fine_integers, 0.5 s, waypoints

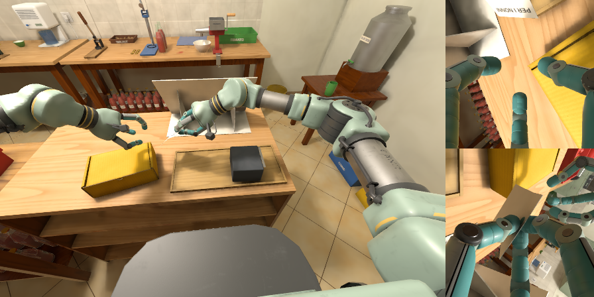R 564 100 1033, 5 82 -56, 25 54 81, 0, tips 0 -8 146, 6 5 146, -6 4 146. L 570 248 1020, 46 -42 -79, -89 -13 -44, 44, tips 0 30 147, 26 -15 147, -26 -15 147. Base. Camera 106 -6 1415, 68 -7 -73, -9 -100 0
56396,9997,103300,-3816,-26871,-14271,0,0,-808,14628,616,497,14589,-599,404,14597,56964,24836,102029,-21161,20566,-10196,4438,0,2995,14655,2617,-1529,14686,-2623,-1520,14700,0,0,0

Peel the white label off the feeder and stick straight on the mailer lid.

57420,14486,103099,-5020,-26709,-14710,51,0,-218,14267,-115,-70,14104,114,-93,14145,56956,24836,102047,-21151,20568,-10198,4470,0,3061,14692,2644,-1552,14695,-2650,-1542,14709,-4,7,1
